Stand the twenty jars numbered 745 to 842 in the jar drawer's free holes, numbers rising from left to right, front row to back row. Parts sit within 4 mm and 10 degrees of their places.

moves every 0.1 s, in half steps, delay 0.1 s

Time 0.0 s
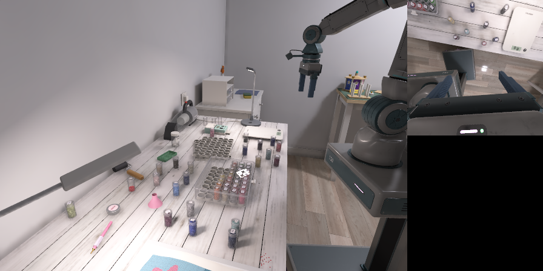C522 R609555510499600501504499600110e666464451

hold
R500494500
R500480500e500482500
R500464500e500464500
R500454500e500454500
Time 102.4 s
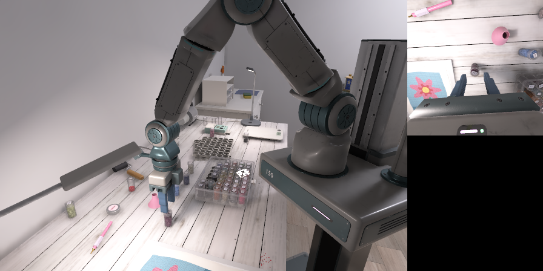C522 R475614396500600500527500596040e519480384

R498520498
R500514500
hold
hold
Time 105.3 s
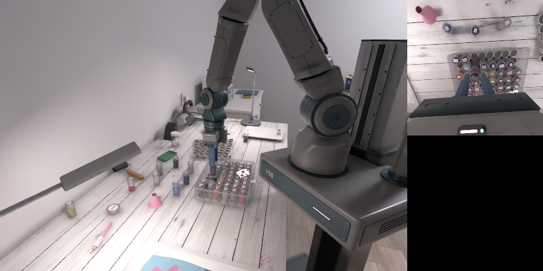C522 R509602442500600500527500596026e535464416

hold
hold
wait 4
R498516500
R498534500
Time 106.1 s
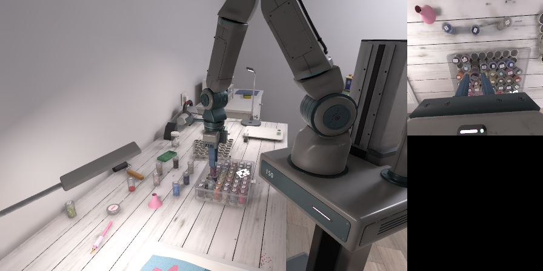C522 R509603442500600500527500596026e535464416

R498548502
R500550502
R502542500
R500530500
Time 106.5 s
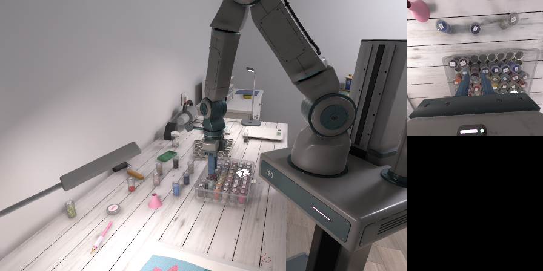C522 R508611442500600500527500596026e528469422

R500518500
R500512500
R500506500502500500500
hold
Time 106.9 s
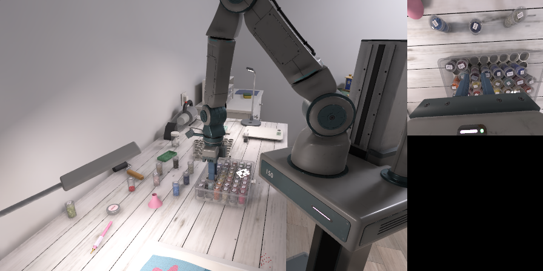C522 R509616442500600500527500596026e525472427

hold
hold
R500500500500500500510
R500500500500500500505
hold
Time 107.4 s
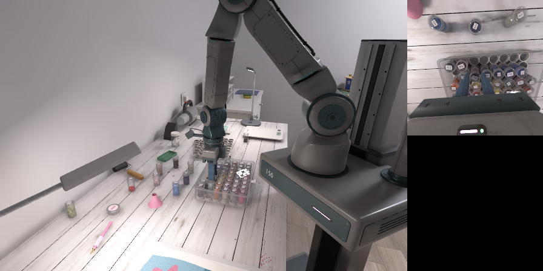C522 R508617442500600501527499596026e524473426

hold
hold
hold
R500496498
R496478498
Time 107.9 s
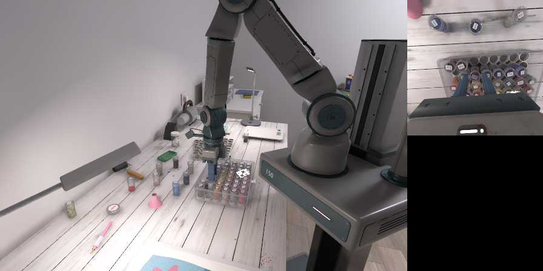C522 R508617442500600501527499596031e524473426

R484458494
R452452486500500502500
R420460475500500504509
R400476471502500504500
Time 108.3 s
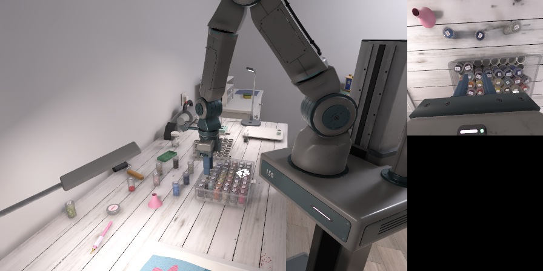C522 R502609440499600501527499596031e527469418

R394490467502500506500
R392496465502500506500
R392498467502500508500e466532456
R392500467502500508500
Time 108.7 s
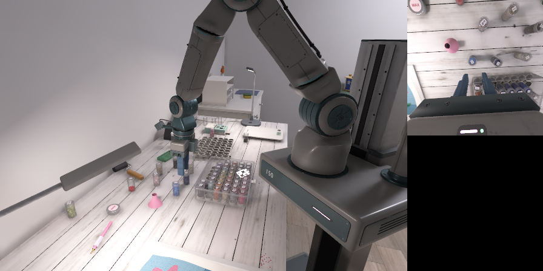C522 R483606433496600502527499596031e523472407

R392500467502500508500
R392500467502500508500
R392500467502500510500
R392500467502500510500
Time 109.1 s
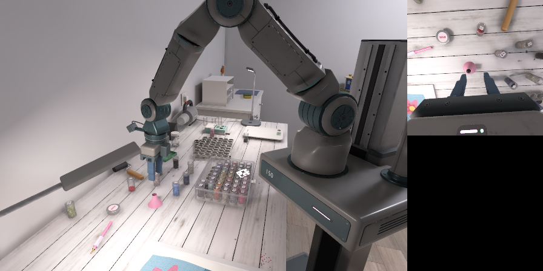C522 R460606426490599503527499596040e515480399

R392500467502500510500
R392500467502500508500
R392500465502500508500
R392500465502500508500
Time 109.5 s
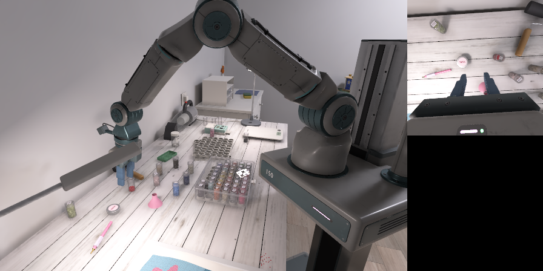C522 R437606419485599505527500596040e508490393

R392500467500500510500
R394504469500500508500e464574488
R396508469502500508500
R402516469
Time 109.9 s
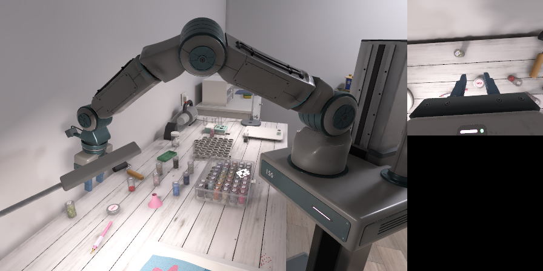C522 R412607411479598506527500596040e500504390

R416520475500500506500
R444522486500500504500
R470520492
R488516496
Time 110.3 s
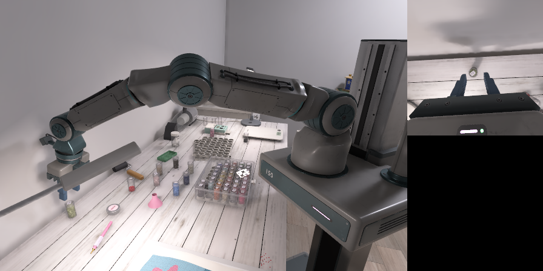C522 R398610406477597506527500596040e493522391

R496510500
hold
hold
hold
hold
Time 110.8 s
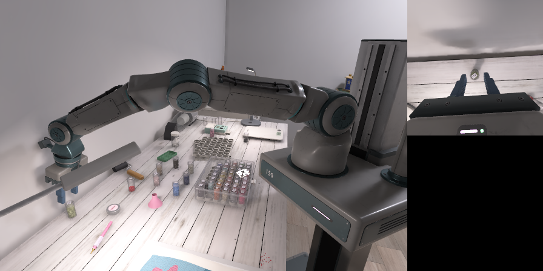C522 R397613406476597506527501596040e493525392

hold
R498502500
R496504500
R494508502
R494510500
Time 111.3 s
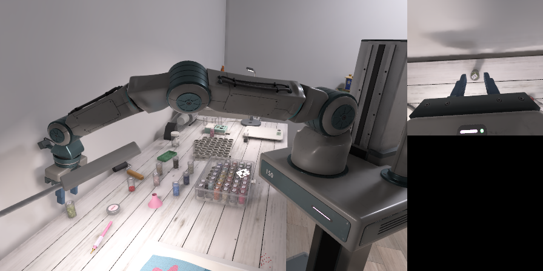C522 R396613406476597506527501596040e492526392

R496512500
R498516500
R498516500
R500512500
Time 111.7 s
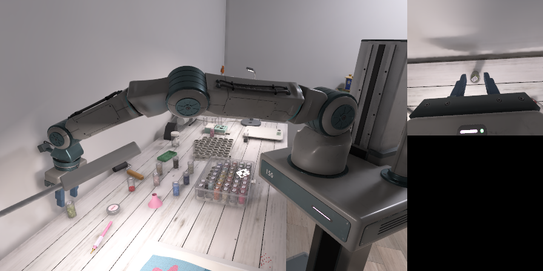C522 R395616406476597506527501596040e492529393

R500508500
R500506500
hold
hold
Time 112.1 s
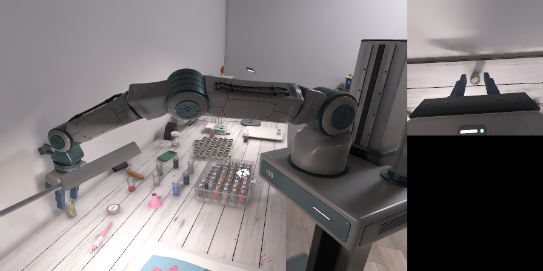C522 R395618406476597506527501596040e491531393

R502500500500500500483
hold
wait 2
R500496500500500500496
R500478500
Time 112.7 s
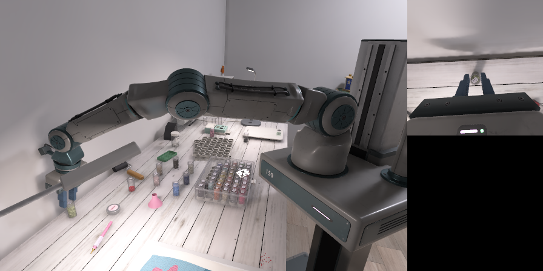C522 R395618406476597506527501596026e491530393

R504454500
R520426504500506500500
R542414508500514500500
R568424515500524500500
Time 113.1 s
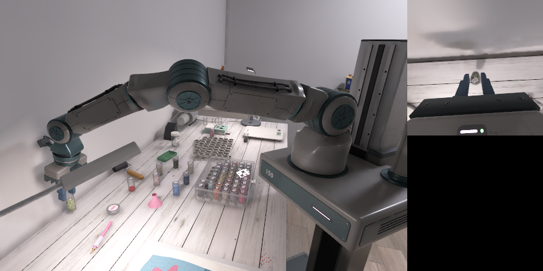C522 R396612406476597506527501596026e493523392

R590448519500532498500
R598472523500538498500e550422452
R598488523500540498500e546440454
R592498521502540500500
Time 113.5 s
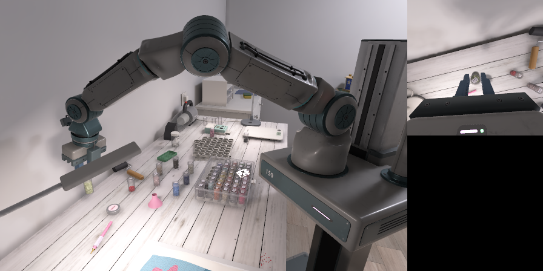C522 R414598410478597511548501588026e503502384

R588500519502540500500
R584500519500538498500
R582500519500538498500
R580500519500540498500
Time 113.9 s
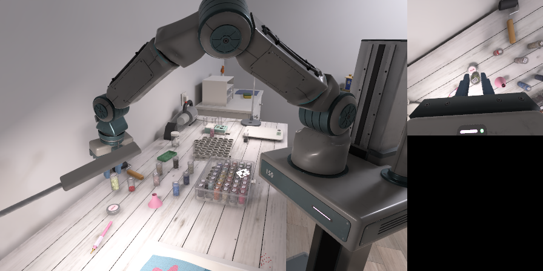C522 R432597414482597517571501571026e511493377

R580500517500540500500
R580500517500538500500
R580498517500538498500
R580500517500538498500
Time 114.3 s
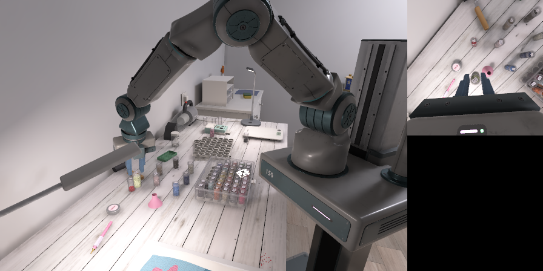C522 R449597418487597521588501548026e518488372

R580500517502538500500
R582500517502540500500
R584500517500540498500e526490478
R586500517500538498500e526490482
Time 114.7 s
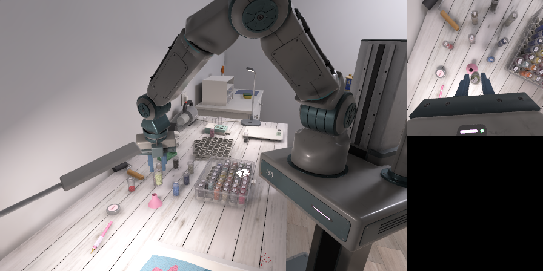C522 R464597421493597524597501525026e524484368

R592500519500538498500e526486486
R598502519500538500500e526484490
R602504519500538500500
R598510519500534500500
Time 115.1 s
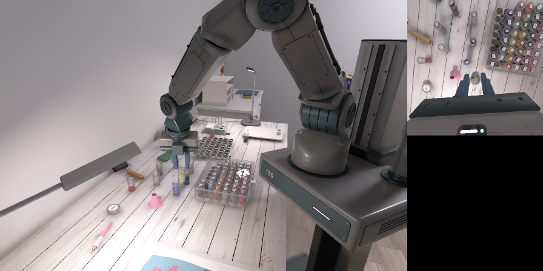C522 R485597425501597524600501493026e530481365

R590516517500528498500
R564518513500516498500
R536518508
R516514504
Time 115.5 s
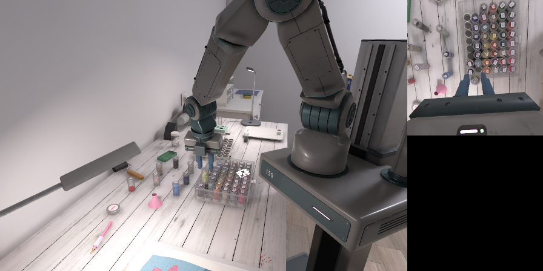C522 R503600429506597524597501474026e532478367

R506510500
R502504500500500500500
hold
hold
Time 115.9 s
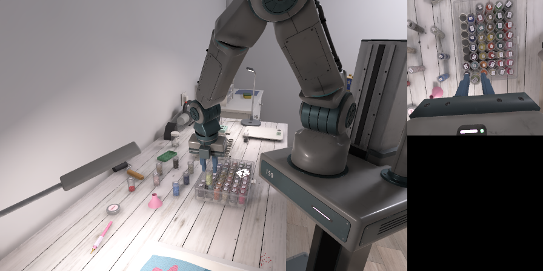C522 R505603429506597524596500474026e531478368

hold
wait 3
R500516500
R500534500
R498546500
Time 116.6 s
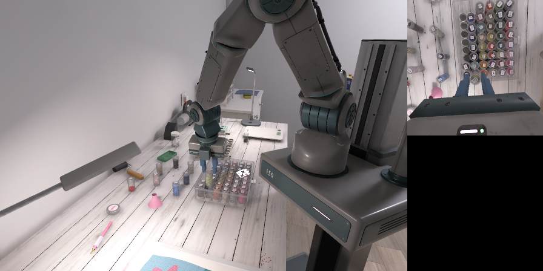C522 R506605429506597524596500474026e530478368

R498546500
R500540500
R500530500
R500518500
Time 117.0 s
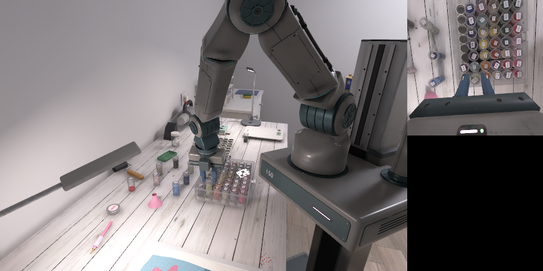C522 R505614430507597524596500473026e523483372

R500512500
hold
hold
hold
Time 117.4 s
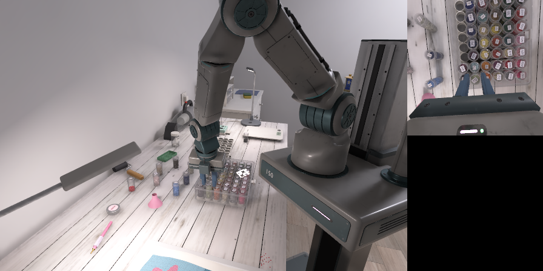C522 R505616429506597524596500474026e520484374

R500500500500500500510
R500500500500500500505
R500496500
R494480502500496500500
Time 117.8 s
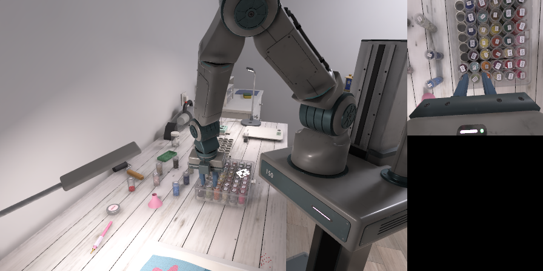C522 R505616429506597524596500474031e520484374

R488466502498490500500
R474468504494480500500
R460482508490470498509
R456494508490466498500
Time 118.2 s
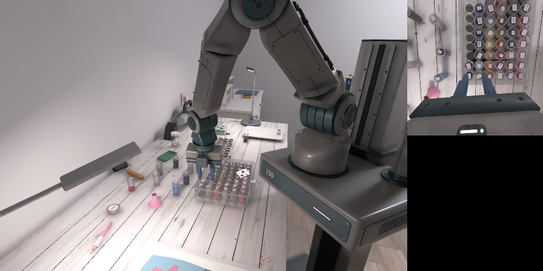C522 R501610430504598522599500484034e524481374

R458498506490464498500
R462500506490464498500
R464500506488464498500
R464500506488466500500
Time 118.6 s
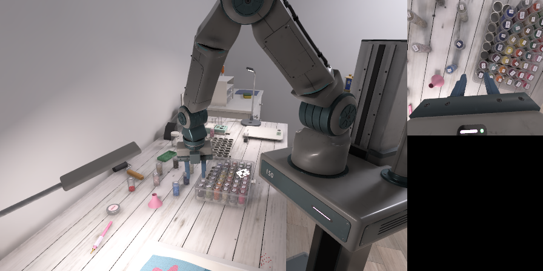C522 R493610431501599515599497510040e521479383

R464500506488466500500
R462500506490466498500
R460500506490464498500
R460504506490464500500
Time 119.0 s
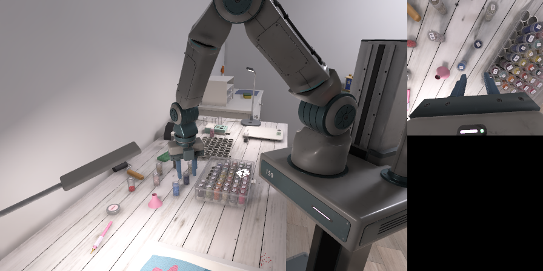C522 R485610432500600507594498535040e519478392

R460506506488468500500e480514532
R466510506492474498500e480518522
R476514504494482500500e482516518
R488514502e488510514
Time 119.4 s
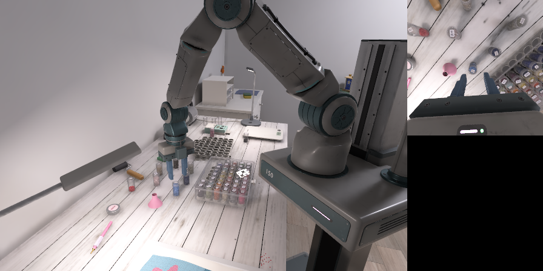C522 R477612434500600501584500554040e515480398

R496510500500498500500e492506506
Re498502502
R500500500500500500500
hold
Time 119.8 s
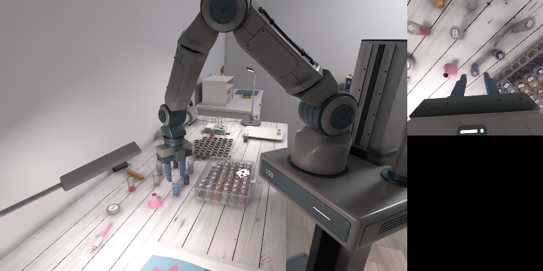C522 R476613434500600500583500556040e513482400

hold
R500500498
hold
hold
hold
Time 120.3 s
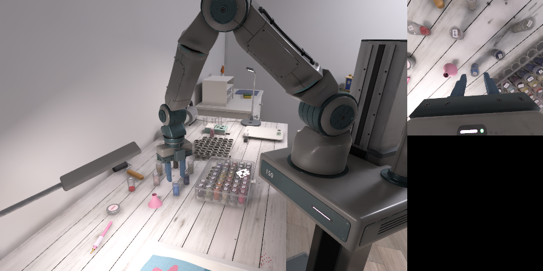C522 R476613434500600500583500556040e513482401

R498510500
R498520500
R498524502
R498520502
R500514500
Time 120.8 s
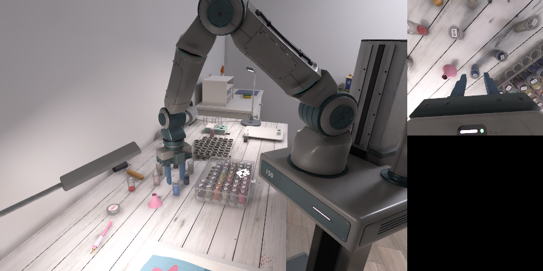C522 R476617434500600500583500556040e511484401

R500508500
hold
R500500500
R500500500500500500483
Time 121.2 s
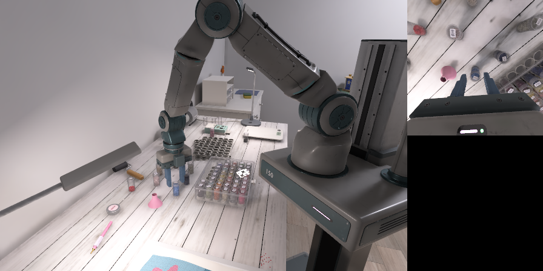C522 R476619434500600500583500556040e510485402

hold
hold
hold
R500496500
R502478500500500500496
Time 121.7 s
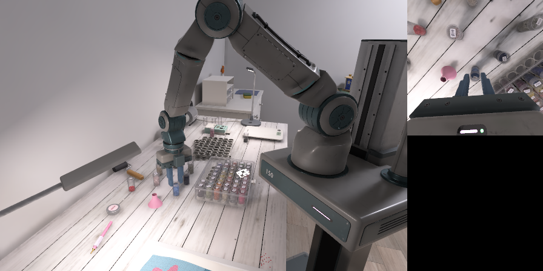C522 R476619434500600500583501556026e510485402

R504454502
R514428512500494500500
R526414526500486500500
R548428546500476500500
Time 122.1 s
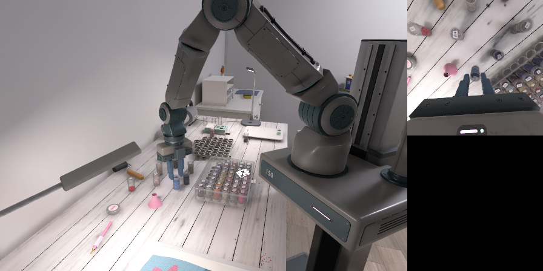C522 R476612434499600500583501556026e515480401

R565454563500470498500
R571480571500464498500e532472552
R571494571500462500500e526480556
R571500571500462500500
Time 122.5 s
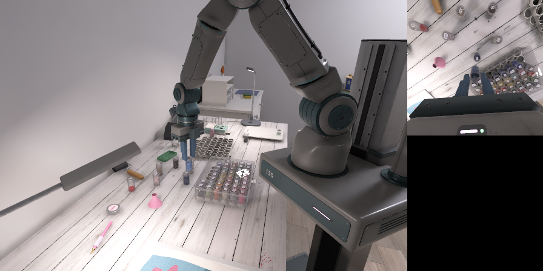C522 R489599447500600500568500573026e525470409

R571500571500462500500
R573500571500462500500
R573500573500464500500
R571504571500468500500
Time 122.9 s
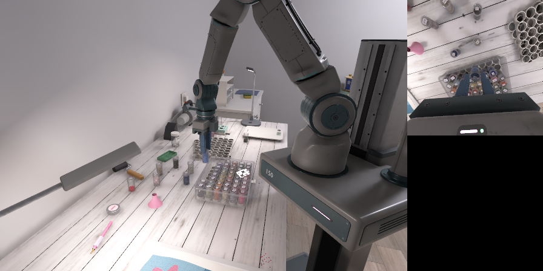C522 R504599462499600500546501589026e531466423

R563510563502474500500
R546514544502484498500
R526516524500492498500
R510512510
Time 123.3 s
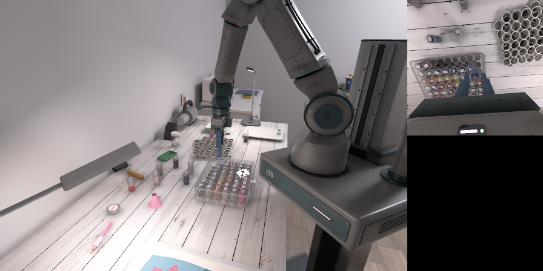C522 R517601475500600500528500596026e536466434

R504508504
R500504502
R500502500
hold
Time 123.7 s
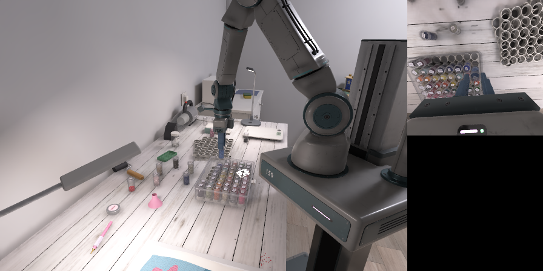C522 R518603476500600500527500596026e535467437

hold
hold
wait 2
R500516500
R502534500498500502500
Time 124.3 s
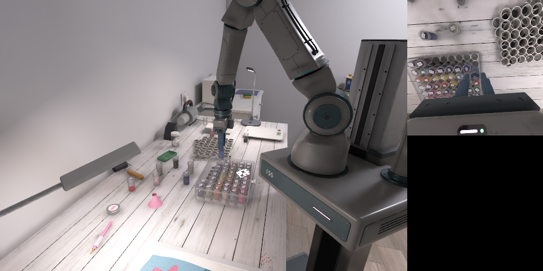C522 R518603476500600500527500596026e535467437

R502546500
R502548500
R500542500
R498530500
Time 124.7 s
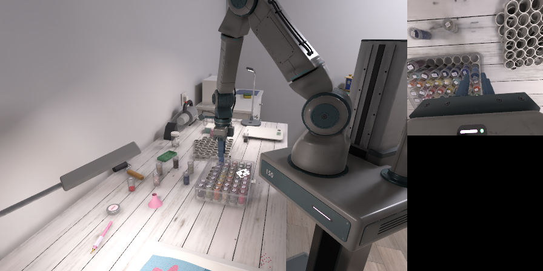C522 R519612476500600499527501596026e533472444

R500518500
R500512500
R500506500
hold
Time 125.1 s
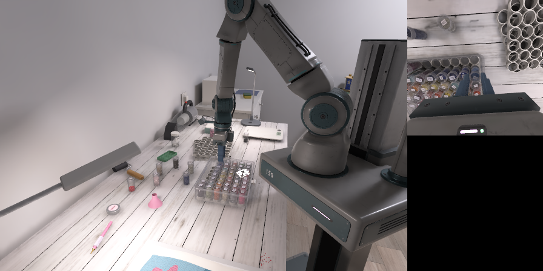C522 R518616476499600499527501596026e531475448

hold
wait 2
R500500500500500500510
R500500500500500500505
hold
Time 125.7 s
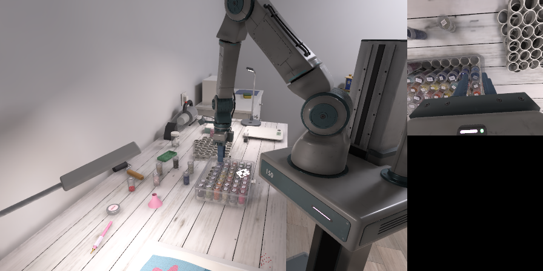C522 R518616476499600499527501596036e531475448

hold
R500488504
R500466512500498500500
R498456538502490500500
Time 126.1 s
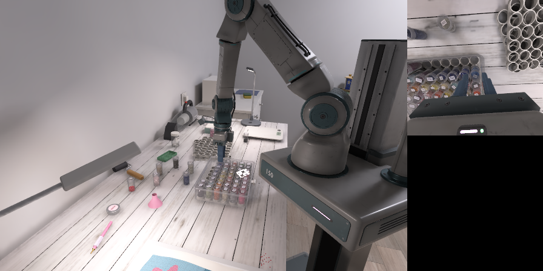C522 R518616476499600499527501596031e531475448

R495460574500478500500
R493474600500468500509
R495488610500464500500e502524546
R493496604500462500500e500530550
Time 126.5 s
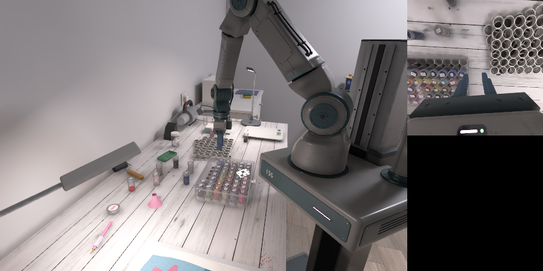C522 R517608487499600499516501599031e534473449

R493500598502460500500
R495500594502460500500
R495500590502460500500
R493500586500460500500
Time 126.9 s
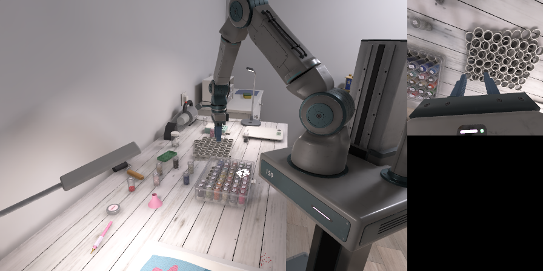C522 R516607509500600500488500599040e535480460

R493500586500462500500
R495500588502462502500
R495500588502460502500
R493500588502460500500
